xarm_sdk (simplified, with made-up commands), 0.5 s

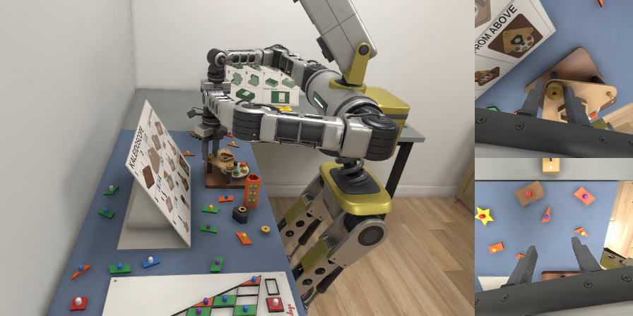R 380 -400 152, -1 0 -100, -97 -23 0, 56. L 408 -139 87, 0 0 -100, -77 -63 0, 35. Base. Camera 489 899 675, -15 -86 -49, -99 12 9
right.set_servo_cartesian([379.5, -400.3, 151.6, 179.7, 0.3, -76.9])
right.set_gripper_position(435)
left.set_servo_cartesian([407.8, -139.0, 86.9, -179.8, 0.0, -50.8])
left.set_gripper_position(267)
base.move(0.0, 0.0, 0.0)

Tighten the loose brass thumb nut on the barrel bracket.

right.set_servo_cartesian([379.6, -400.3, 151.5, 179.7, 0.3, -76.9])
left.set_servo_cartesian([407.0, -139.0, 86.9, -179.9, 0.0, -33.5])
left.set_gripper_position(252)
base.move(-0.1, 0.0, 0.0)
